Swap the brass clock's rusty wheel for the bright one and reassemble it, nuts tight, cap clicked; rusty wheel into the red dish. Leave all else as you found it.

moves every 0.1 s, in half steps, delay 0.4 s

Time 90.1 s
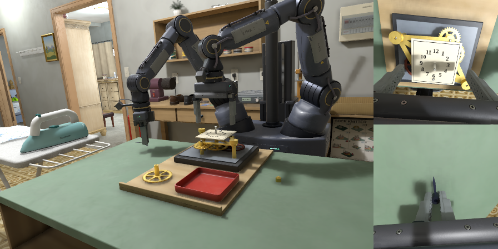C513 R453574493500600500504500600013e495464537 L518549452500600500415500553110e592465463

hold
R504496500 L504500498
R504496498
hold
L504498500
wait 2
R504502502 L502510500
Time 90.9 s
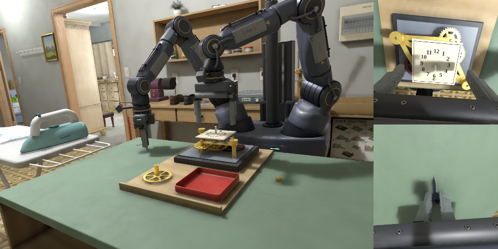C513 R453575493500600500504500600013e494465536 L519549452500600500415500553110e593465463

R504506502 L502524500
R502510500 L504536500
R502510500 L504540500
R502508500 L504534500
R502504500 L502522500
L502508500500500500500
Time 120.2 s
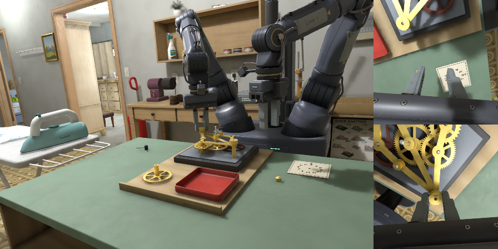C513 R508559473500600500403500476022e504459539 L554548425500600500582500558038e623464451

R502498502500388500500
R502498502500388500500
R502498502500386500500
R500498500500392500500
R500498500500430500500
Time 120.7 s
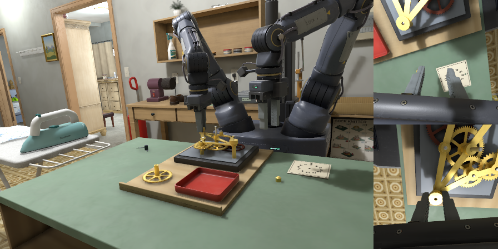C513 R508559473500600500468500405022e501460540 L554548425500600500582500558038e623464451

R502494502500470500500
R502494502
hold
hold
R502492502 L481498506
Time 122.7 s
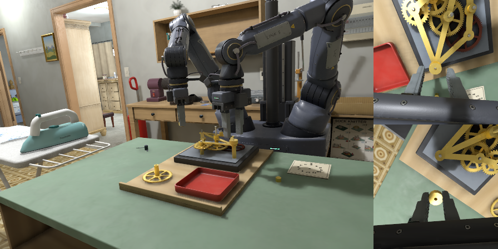C513 R490553474500600500511500401022e498461545 L529554431500600500582500558038e603471446

R453540502500538502500
R460544501500536502500
R468550502500536500500
R475548503500538500500
R486542502500538502500
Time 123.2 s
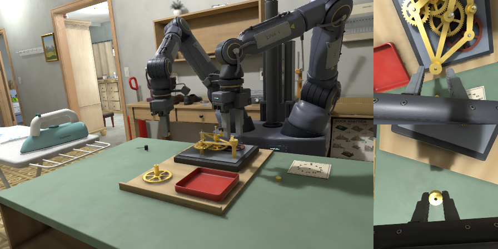C513 R475562474501600500478500402022e493465542 L529554431500600500582500558038e603471446

R496532500500534502500
R502518500500522500500
R502506500500510500500
R502498502
hold
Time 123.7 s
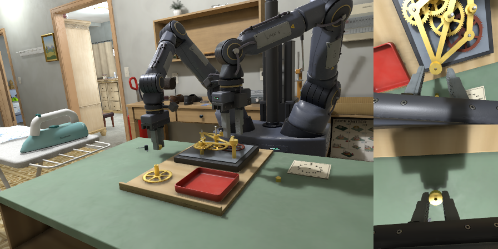C513 R468574475500600500448500415022e488469536 L529554431500600500582500558038e603471446

L502502500
R502506500 L502514500
R502512500 L502526500
R502514500 L502526500
R502510502 L502520500
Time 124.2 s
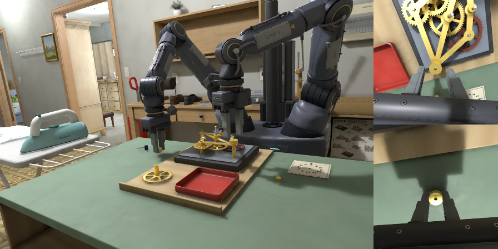C513 R468576475500600500442500419022e488470534 L529554431500600500582500558038e603471446

L504510502
R502500502
R502500500
R502500500500500500516 L500498500500500502462
hold
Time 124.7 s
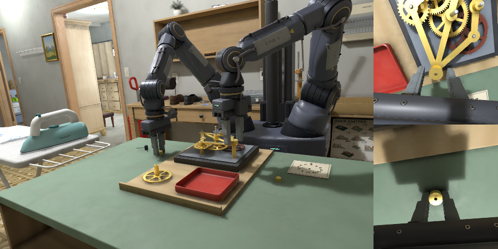C513 R468578475500600500442500419022e487471533 L529559431500600500582500558038e601473444

hold
hold
hold
hold
L502498502500492500500
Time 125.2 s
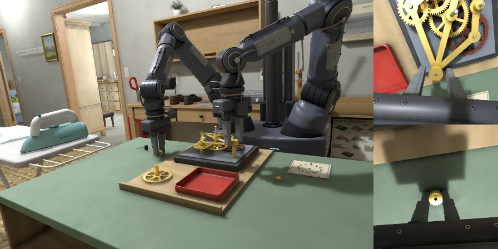C513 R468578475500600500442500419029e487471533 L529560431500600500582500558028e602473444

R502494500 L502498502500456500500
R502488502 L502498502500414500500
R502478502 L502498502500392500500
R502472502500502500492 L502498502500386500500
R502472500498514500500 L502498502500388500500
R502472500500530500500 L502498502502388500500
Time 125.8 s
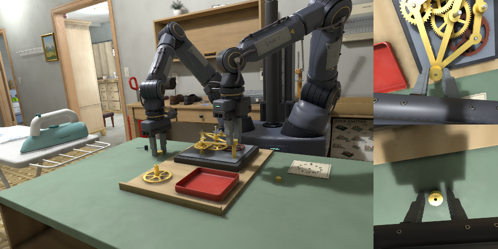C513 R468578475500600500442500419038e487471533 L529560431500600500575500567022e601472445

R504470500500538500500 L502498502502386500500
R504464498500538500500 L502498502502386500500
R504462500500538500500 L502498502502388500500
R506462499500538500500 L502498502502388500500
R508462499500540500500 L502498502502386500500
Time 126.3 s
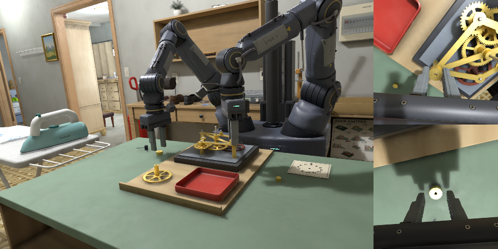C513 R468572475500600500434500425035e489468536 L529560431500600500487500599022e598469452

R508464499500538500500 L502498502502388500500
R508464497500538500500 L502498502502388500500
R510462497500538500500 L502498502502386500500
R512462497500538500500 L502498502502386500500
R515464496500538500500 L502498502500388500500
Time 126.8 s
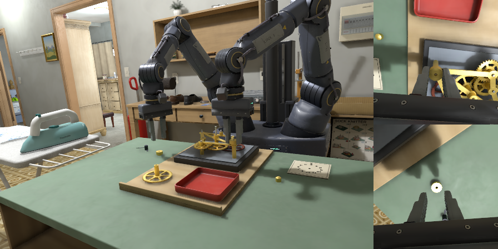C513 R469563474500600500412500452030e494465538 L529560431500600500410500543022e594466459

R515464494500540500500 L502498502500388500500
R517466494500538500500 L502498502500386500500e481500522
R517468496500538500500 L502498502500388500500
R519468494500538500500 L502498502502394500512
R521468492500538500500 L502498502502432500500
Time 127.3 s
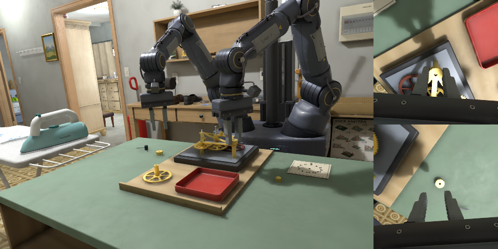C513 R471554473500600500401500484030e498462540 L529560431500600500415500448022e590465466

R521468492500538500500 L502500502500478500500
R521472492500538500500 L502500500500540500500
R521476492500540500500 L504500500500584500500
R519490494500538500500 L504498498500606500500
R515502496500536500500 L504498500500610500500
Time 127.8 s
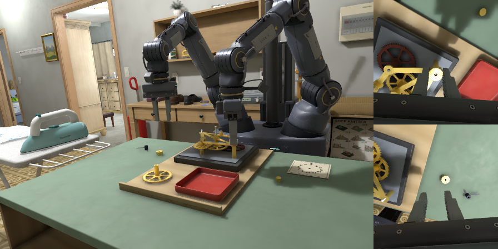C513 R476546471500600500402500518030e501460541 L529559431500600500487500401026e586464472

R508506499500524500500 L502498500500614500500
L502498500500612500500
L502500500500612500500
L502498500500610502500
L502498500500610502500
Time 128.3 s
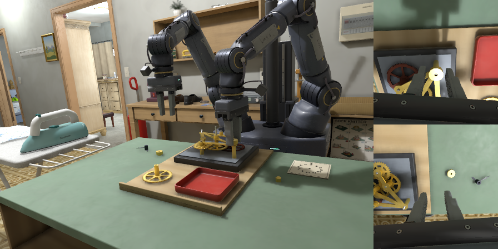C513 R480542470500600500413500550030e503459541 L529560431500600500429500430034e589465467

L502498502500610500500
L502500502500610500500
L502500500500610500500
L504498500500612502500
L502498502500612502500
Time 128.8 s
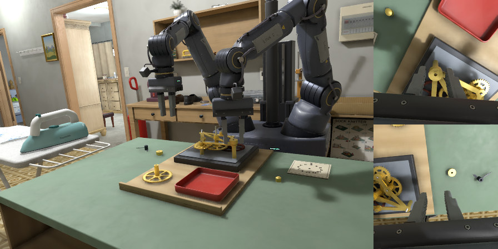C513 R480543469500600500416500554030e503459540 L529560431500600500402500521034e594466459

L502498502498610500500
L502500500498612500500
L502498500500612500500
L502498500500610500500
L502498502500610500500
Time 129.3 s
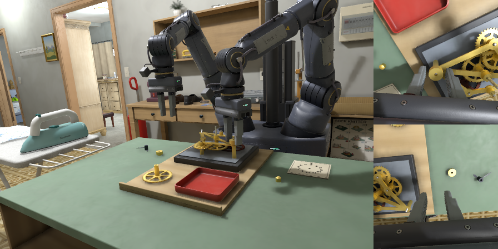C513 R480543469500600500415500553030e503459540 L529560431500600500454500589034e598468453

L502500502500608500500
L502500502500612500500
L502500500500612502500
L502498500500610502500
L504498500500610500500
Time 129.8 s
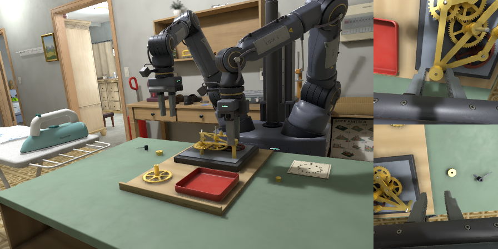C513 R480543469500600500415500553030e503459540 L529559431500600500556500583034e601471447

L502498502500612500500
L502500502500612502500
L502500500500610502500
L502498500498604500500
L502498500498568500500
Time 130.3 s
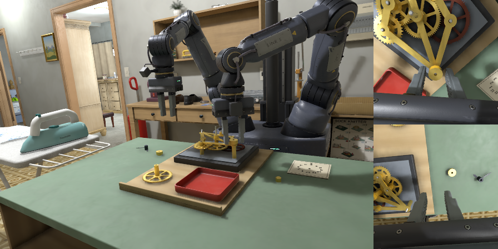C513 R480543469500600500415500553030e503459540 L529560431500600500600500500034e603476441

L502498502500528500500
hold
L500500502500500500466
hold
hold
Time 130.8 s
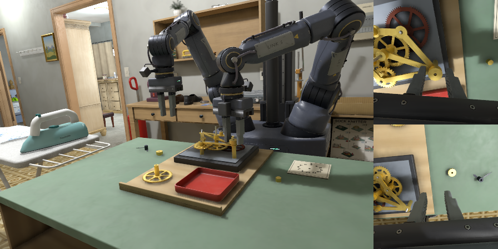C513 R480543469500600500415500553030e503459540 L529560431500600500566500425034e605480436

L502498500
hold
hold
hold
hold
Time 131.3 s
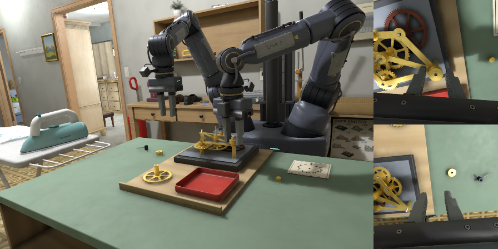C513 R480543469500600500415500553030e503459540 L529560431500600500562500421034e605480435

hold
hold
L504498500
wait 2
L504496500500456500500e500496502
L504496500500412500500
L504496500500388500500
L504496500500390500500
L504496500500388500500
L504496500500386500500
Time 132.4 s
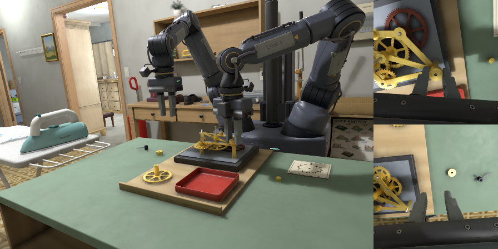C513 R480543469500600500415500553030e503459540 L529560431500600500569500427022e605480436

L504496500500386500500
L504496500500384500500
L504496500500386500500
L504496500500386500500
L504496500500388500500
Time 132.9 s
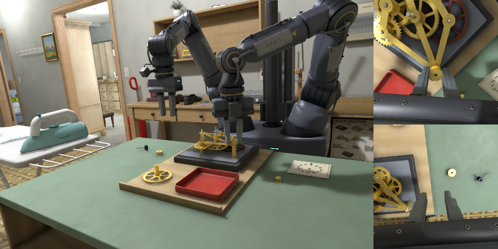C513 R480543469500600500415500553030e503459540 L529560431500600500599500515022e603475441

L504496500500386500500
L504496500500388500500
L504496500502388500500
L504496500502390500500
L504496500502386500500
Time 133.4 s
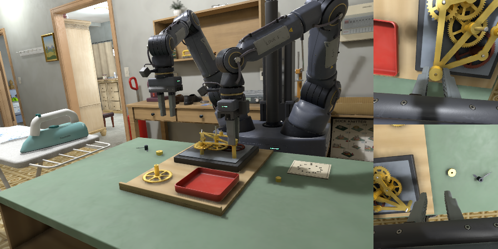C513 R480543469500600500415500553030e503459540 L529560431500600500541500591022e600470448

L504498500500388498500
L504498500500386498500
L502498500500386500500
L502498500500388500500
L502498500500388500500
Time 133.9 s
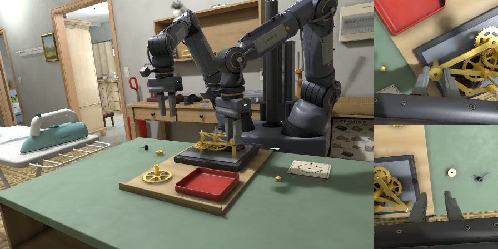C513 R480543469500600500415500553030e503459540 L529560431500600500448500585022e597467454

L504498500500390500500
L504498500500388500500
L504498500502388500500
L502498500502388500500
L502498500500390500500e481502522
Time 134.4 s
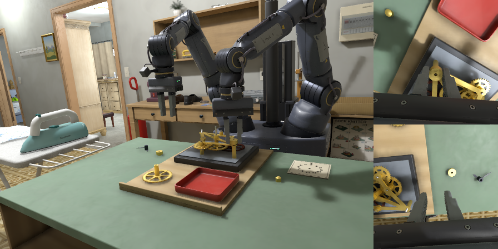C513 R480543469500600500415500553030e503459540 L529560431500600500400500503022e593465461

L502498500500388498500
L502498500500396498512
L502498500500434500500
L502498500500472500500
hold
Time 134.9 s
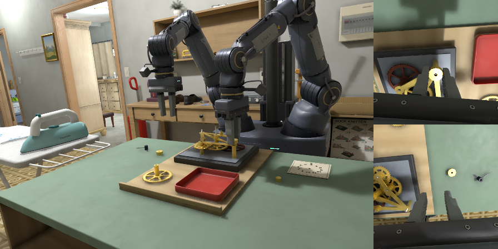C513 R480543469500600500415500553030e503459540 L529559431499600500442500418022e588464468

hold
L504498502500500500500
L504498502500508500500
L502500502500544500500
L502500500500584500500
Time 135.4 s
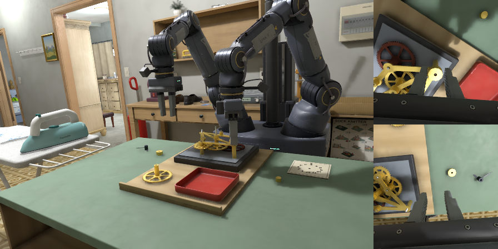C513 R480543469500600500415500553030e503459540 L529559431500600500489500401034e586464472

L502500500500606500500
L504498500500610500500
L502498502500612500500
L502498500500610502500
L502498500500612502500
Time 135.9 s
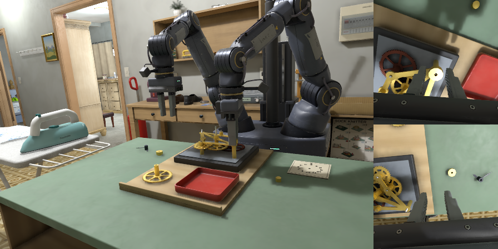C513 R480543469500600500415500553030e503459540 L529559431500600500460500408034e587464470

L504498500500612500500
L504498502500610500500
L502498502500610500500
L502500500500612502500
L502500500500612502500
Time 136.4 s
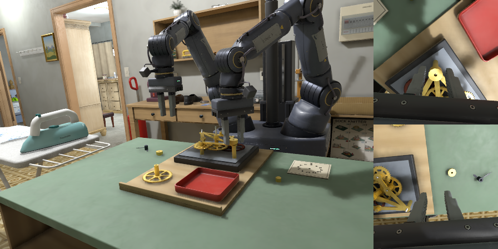C513 R480543469500600500415500553030e503459540 L529559431500600500402500482034e592465462

L502498500500612500500
L502498502498612500500
L502500502500610500500
L502500502500612500500
L502498500500608500500
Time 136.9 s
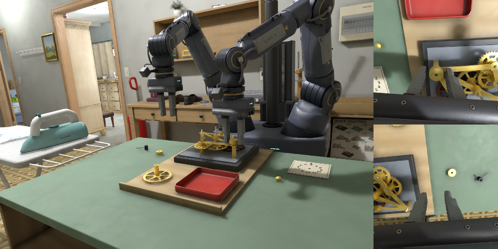C513 R480543469500600500415500553030e503459540 L530559431500600500430500571034e597467455

L502498500500610502500
L502498500500610502500
L502500500498610500500
L502500502498610500500
L502498502500608500500
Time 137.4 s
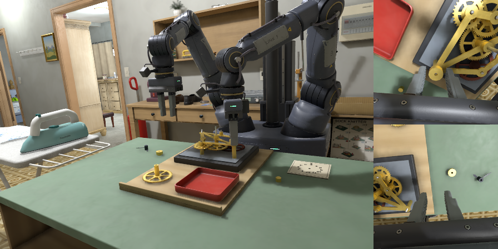C513 R480543469500600500415500553030e503459540 L530559431500600500521500598034e600470449

L502498502500610500500
L502498500500604500500
L502500500500566500500
L502498500500528502500
L502498502
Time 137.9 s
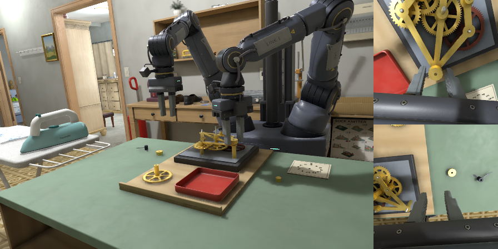C513 R480543469500600500415500553030e503459540 L529559431500600500593500537034e602474443

L502498502500500500466
hold
hold
hold
hold
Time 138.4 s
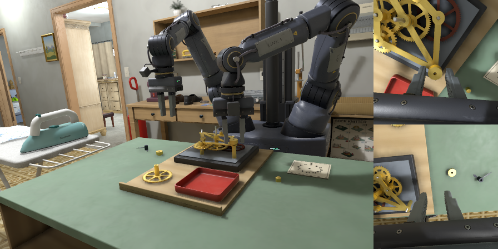C513 R480543469500600500415500553030e503459540 L530559431500600500599500489034e604476440

hold
L504498502500492500500
L504498502500456500500
L504498502500416500500
L504498502500392500500
